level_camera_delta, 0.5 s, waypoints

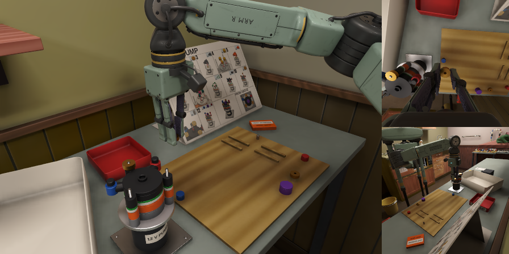R -44 275 492, 0 100 1, 69 -1 72, 22. Base. Camera 1237, -1 47 88, 100 2 0

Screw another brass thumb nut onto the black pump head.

R457469383499411500492 B500500500
